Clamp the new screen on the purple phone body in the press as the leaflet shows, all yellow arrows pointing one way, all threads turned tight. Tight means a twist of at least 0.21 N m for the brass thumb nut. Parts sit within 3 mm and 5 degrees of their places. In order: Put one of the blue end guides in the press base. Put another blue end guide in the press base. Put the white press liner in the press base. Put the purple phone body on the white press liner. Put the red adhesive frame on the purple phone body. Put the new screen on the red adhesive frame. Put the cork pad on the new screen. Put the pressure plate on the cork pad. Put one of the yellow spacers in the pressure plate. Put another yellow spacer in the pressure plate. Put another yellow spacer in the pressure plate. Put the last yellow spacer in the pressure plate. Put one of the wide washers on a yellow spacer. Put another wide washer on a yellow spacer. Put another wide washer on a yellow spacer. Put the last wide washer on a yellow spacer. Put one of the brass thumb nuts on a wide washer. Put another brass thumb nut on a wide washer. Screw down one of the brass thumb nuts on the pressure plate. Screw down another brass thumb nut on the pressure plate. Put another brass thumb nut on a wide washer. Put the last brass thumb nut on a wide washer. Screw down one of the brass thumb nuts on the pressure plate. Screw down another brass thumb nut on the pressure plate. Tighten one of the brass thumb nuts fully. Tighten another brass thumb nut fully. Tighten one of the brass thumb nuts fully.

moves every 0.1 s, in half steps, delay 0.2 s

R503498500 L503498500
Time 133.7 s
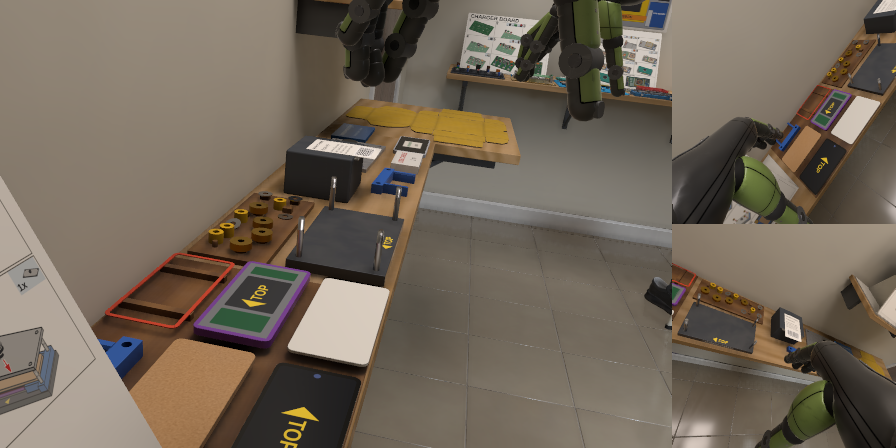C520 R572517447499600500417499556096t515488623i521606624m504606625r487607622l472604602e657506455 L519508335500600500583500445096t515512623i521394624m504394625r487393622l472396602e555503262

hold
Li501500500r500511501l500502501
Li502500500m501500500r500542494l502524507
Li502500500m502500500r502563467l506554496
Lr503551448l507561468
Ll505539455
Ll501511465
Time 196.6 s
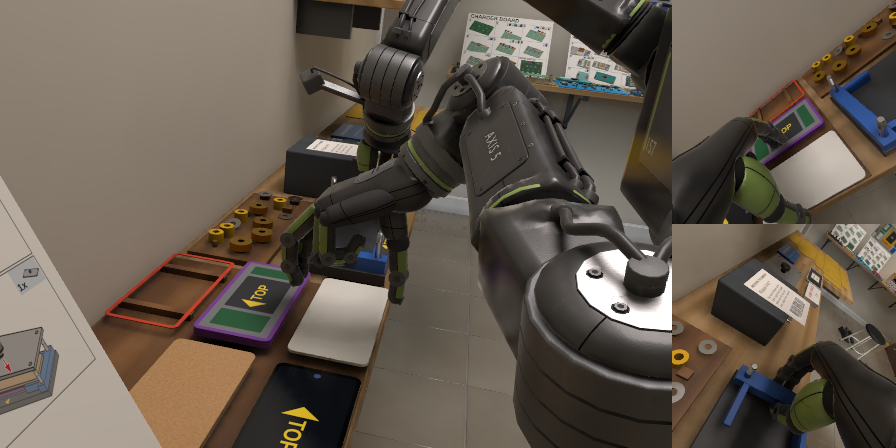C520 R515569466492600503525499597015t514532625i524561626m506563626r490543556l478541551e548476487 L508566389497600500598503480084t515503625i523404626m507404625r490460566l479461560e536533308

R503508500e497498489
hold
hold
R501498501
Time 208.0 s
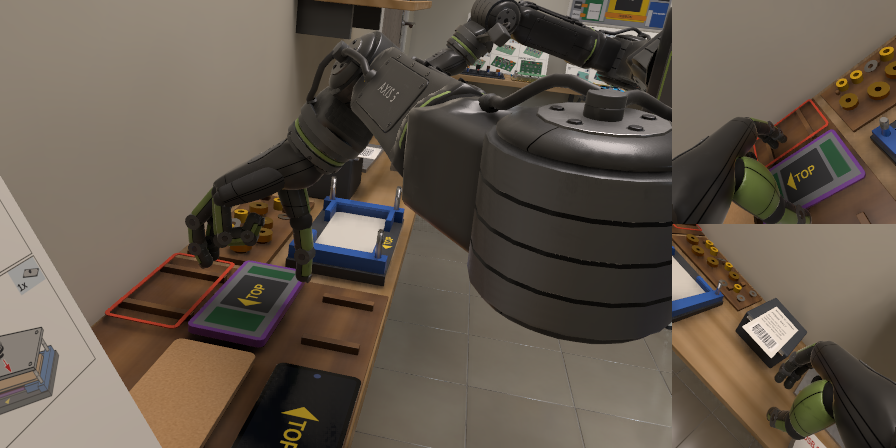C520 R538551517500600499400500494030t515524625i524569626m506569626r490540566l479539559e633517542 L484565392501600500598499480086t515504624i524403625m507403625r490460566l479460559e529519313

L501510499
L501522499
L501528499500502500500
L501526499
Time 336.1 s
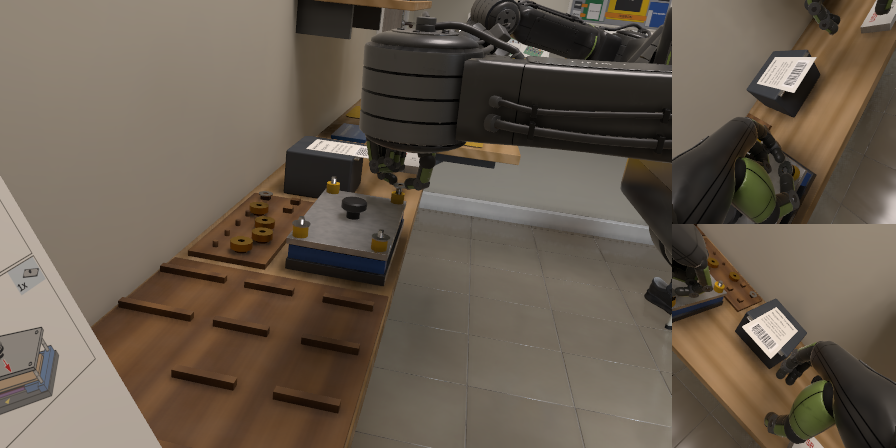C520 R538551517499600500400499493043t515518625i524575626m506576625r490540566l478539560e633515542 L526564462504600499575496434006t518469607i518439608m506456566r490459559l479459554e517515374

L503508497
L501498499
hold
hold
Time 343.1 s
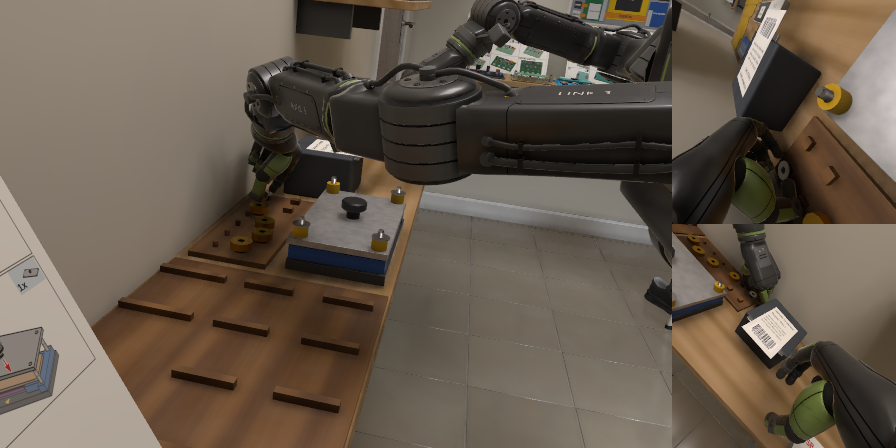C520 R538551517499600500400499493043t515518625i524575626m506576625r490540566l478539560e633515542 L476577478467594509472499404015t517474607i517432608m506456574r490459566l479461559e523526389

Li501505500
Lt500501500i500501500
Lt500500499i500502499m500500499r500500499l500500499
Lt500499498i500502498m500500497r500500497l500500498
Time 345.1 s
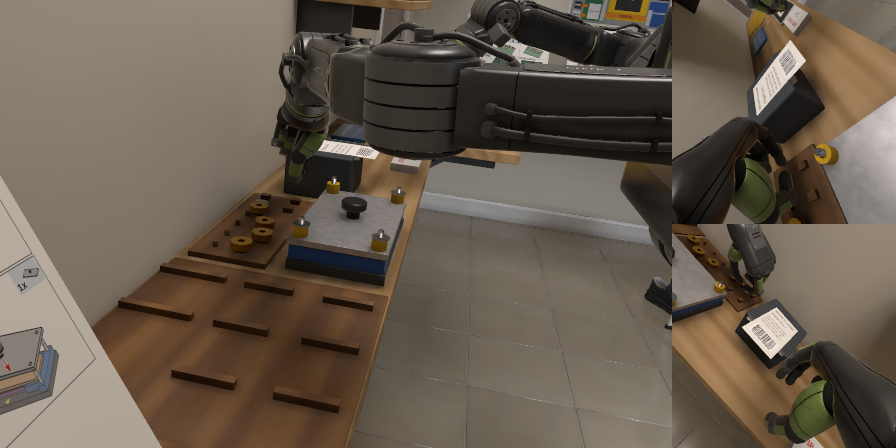C520 R538551517499600500400499493043t515518625i524575626m506576625r490540566l478539560e633515542 L489568472475597501493500400000t517465605i519445607m507457568r490459560l479460554e518517376

Lt500497500
Lt500496500
L506494497501504499500t500507500i499490499
L514482500500520492500t499514500i498483499
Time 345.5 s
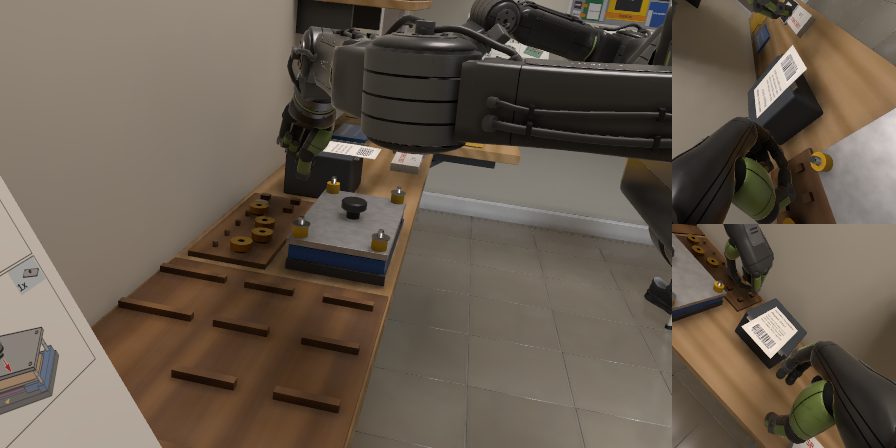C520 R537551517499600500400499494043t515518625i524575626m506576625r490540566l478539560e633515542 L490567472477597501495499400000t518461607i519448609m507456574r490460566l478461559e518516375

L523470502497538486500
L534458505493556479500t500509500e515490551
L540450508491566475500e527476582
L537452508491558478500e535474593
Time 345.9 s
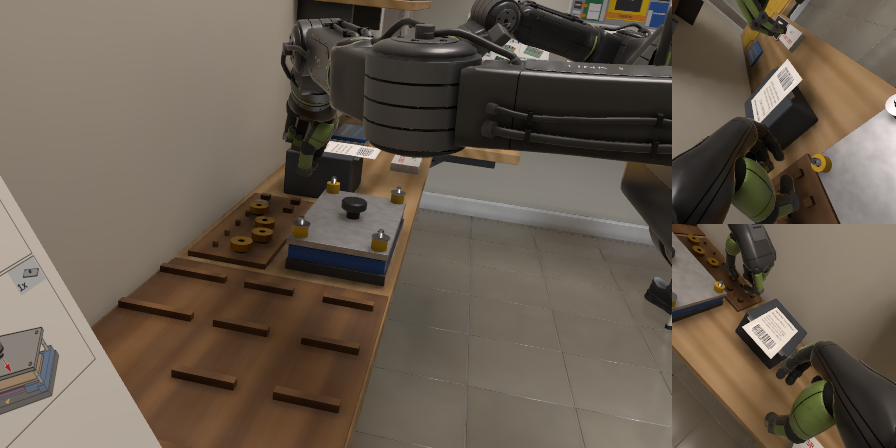C520 R538551517499600500400499493043t515518625i524575626m506576625r490540566l478539560e633515542 L494563473485599503475499403014t517473607i517432608m507456574r490460566l478461559e519516381

L528468505493542485500e537478583
L516484501497522492500
hold
hold
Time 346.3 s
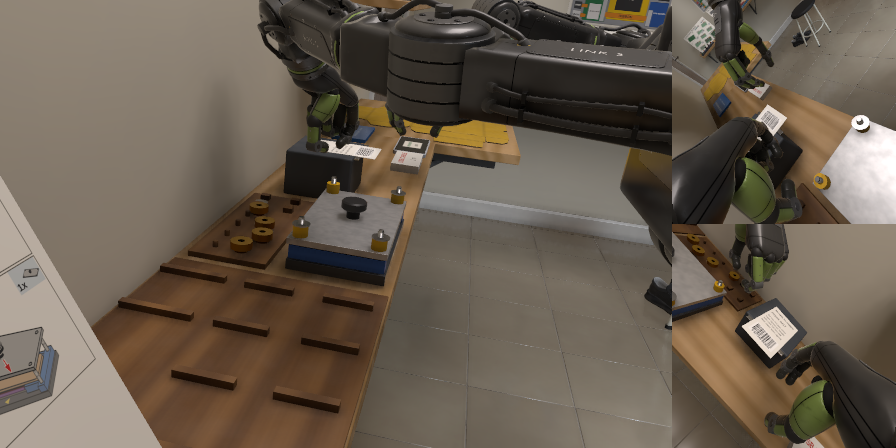C520 R538551517499600500400499494043t515518625i524575626m506576625r490540566l478539560e633515542 L500556474499600500443500418017t517475607i517431608m507456574r490460566l478461559e524512394

hold
Lt501499500i500499501
L503498497t517493503i499487506m499500510r500500502
Lt538473499i500466510m498483538r499498524l500501509
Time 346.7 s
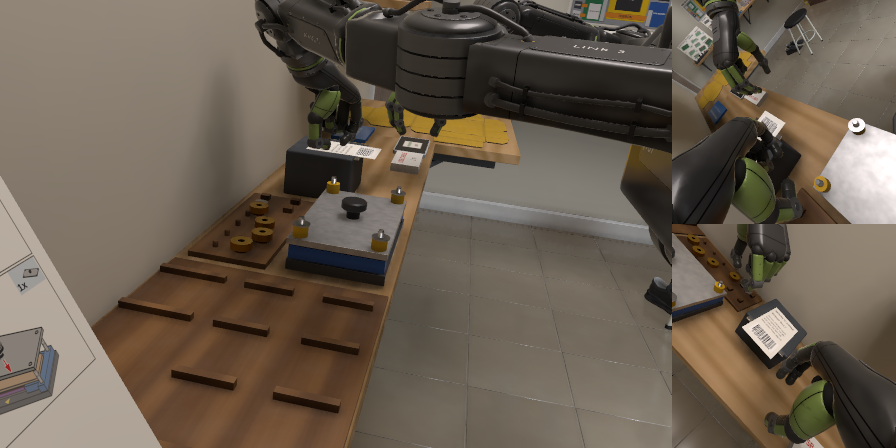C520 R537551517499600500400499493043t515518625i524575626m506576625r490540566l478539560e633515542 L501555474500600500441501420017t517475607i517431608m507456574r490460566l478461559e525512396

Lt546454487i503439495m497436550r495465552l495488534
Lt532442473i509442484m499401523r493411539l485449543
Lt503444466i509463481m500409488r494405509l480420517
Lt490464476i507489491r497432480l485433494
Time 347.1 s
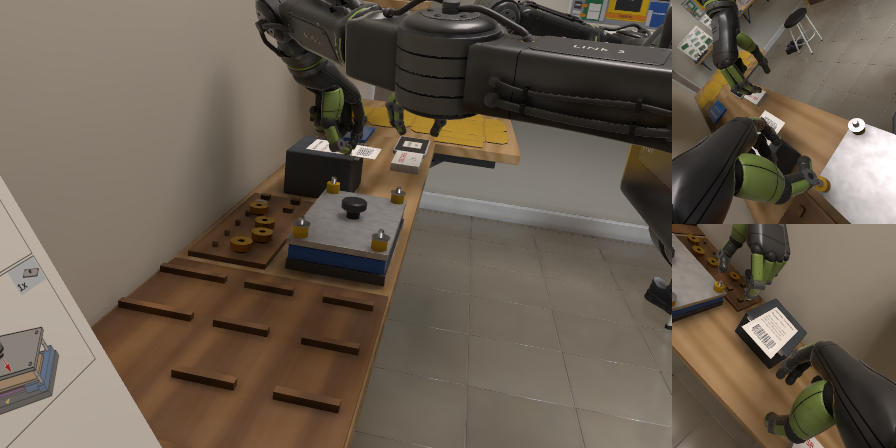C520 R538551517499600500400499494043t515518625i524575626m506576625r490540566l478539560e633515542 L501555474500600500441500420021t555452607i517395617m504438614r489457594l479461572e525512396

Lt490484488i503497497m500489491r500483490l493472488
Lt496501502i497513512m500513510l498493494
Lt496517511i491544527m499557521r501532517l500510507
Lt486532514i491575527m501593495r504577504l509545511
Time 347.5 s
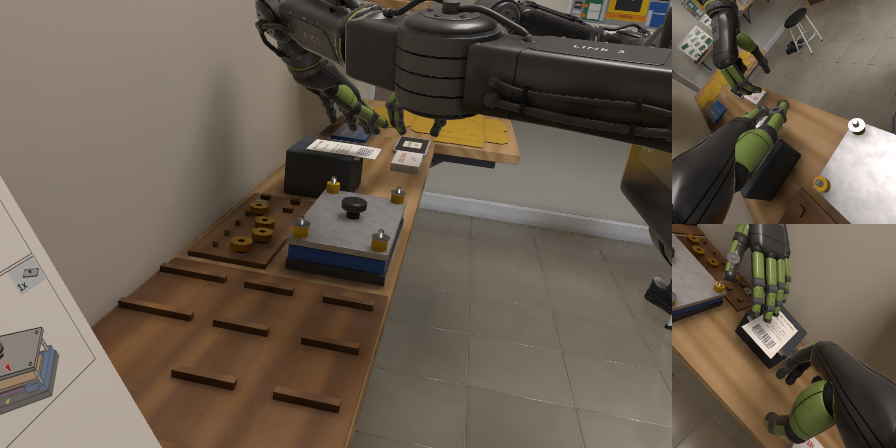C520 R538551517499600500400499494043t515518625i524575626m506576625r490540566l478539560e633515542 L501555474500600500441500420029t560398574i526359599m504349605r483361603l459384592e525512396

Lt474543507i496577512m502586461r506588470l518574488
Lt470541496i499548500m502547455r506561448l517562463
Lt478528495i500518497m501513474r503521458l514528459
Lt488513495m501503493l505504479
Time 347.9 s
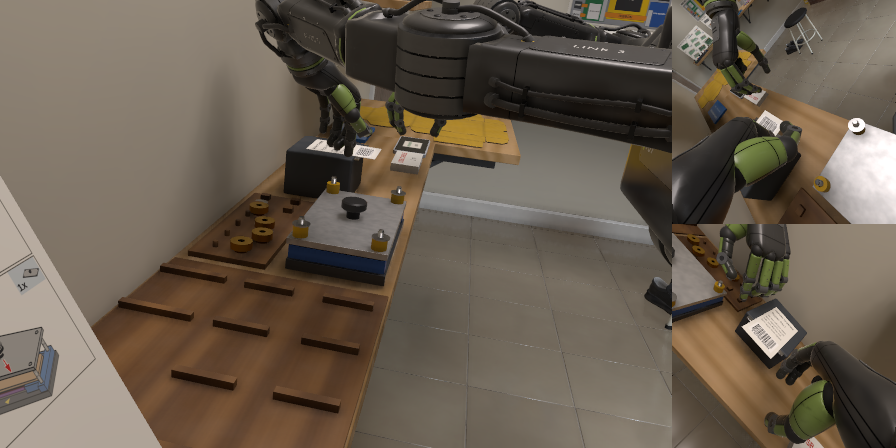C520 R538551517499600500400499494043t515518625i524575626m506576625r490540566l478539560e633515542 L501555474500600500441500419000t545427588i517429629m505444606r487439609l464433602e525512396

Lt496504498i500502500m500501494r500500495l501501494
L500498497500494500500t497502498i500504499r500500498l500500497
L491502497500474500500i501505499
L480506495501452501500
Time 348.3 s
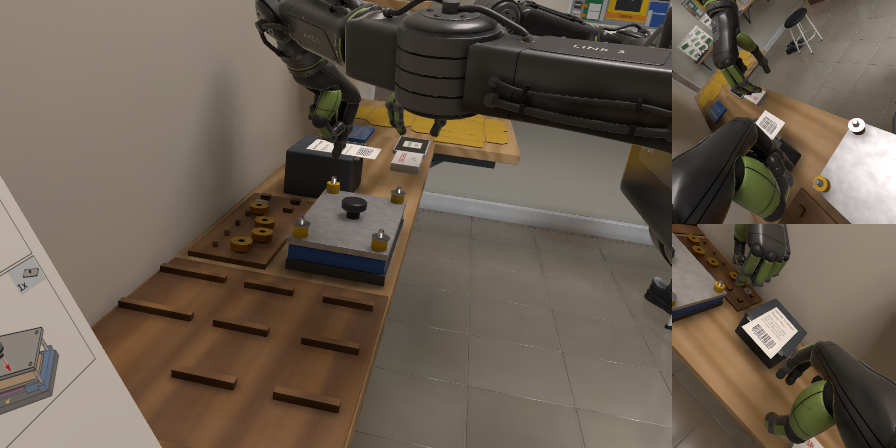C520 R538551517499600500400499493043t515518625i524575626m506576625r490540566l478539560e633515542 L501555474500600500441500419000t523454582i517447626m506457578r490460567l478461562e525512396

L472510492503432500500m500500499
Re500500500 L467510491504418499500e473490430
L467512493504414499500
L467510493504416501500
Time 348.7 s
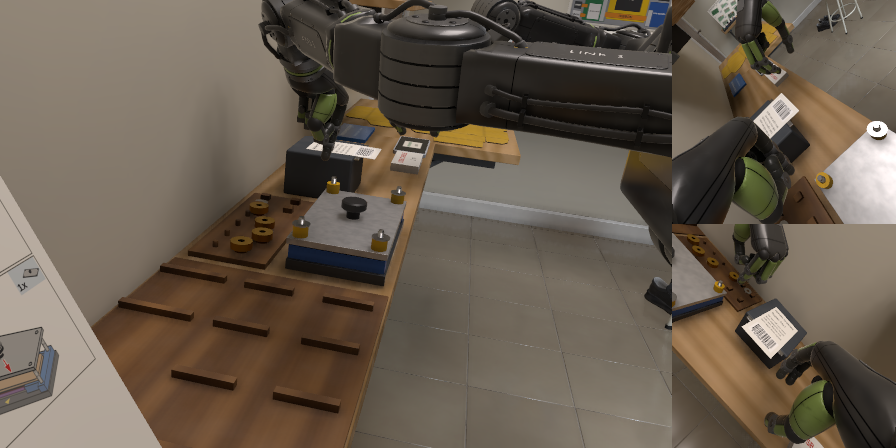C520 R537551517499600500400499494043t515518625i524575626m506576625r490540566l478539560e633515542 L497557474500600500470500405000t521455580i518452625m506457575r490460566l478461560e520513385

L470510496504418501500
L469510495504420501500
L469512495501418501500e507480515
L466512495501412501500e508516535
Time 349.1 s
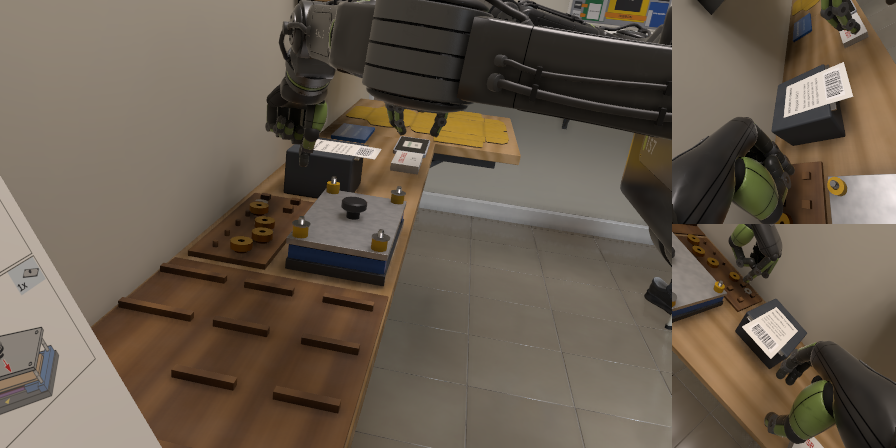C520 R538551517499600500400499493043t515518625i524575626m506576625r490540566l478539560e633515542 L489560473498600503532503405000t521455580i518452625m506457574r490460566l478461560e518507376

L465512496503410503500e511546547
L466514495503410503500e518546559
Re499504499 L473518493501426501500e522542560
L483522495500446503500e522538552
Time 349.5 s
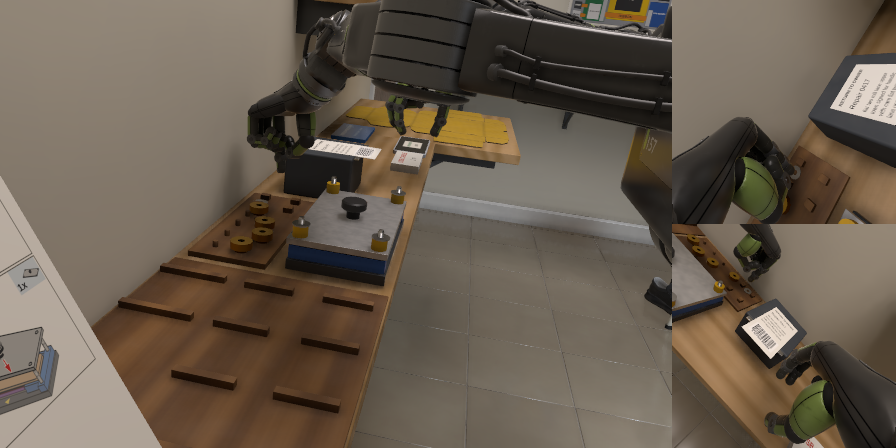C520 R538551517499600500400499494043t515518625i524575626m506576625r490540566l478539560e633515542 L481563472495600502581505442000t521455580i518452625m506457574r490460566l478461560e519509382

L491518494499470501500
L499508496
L501500496500498500500
hold
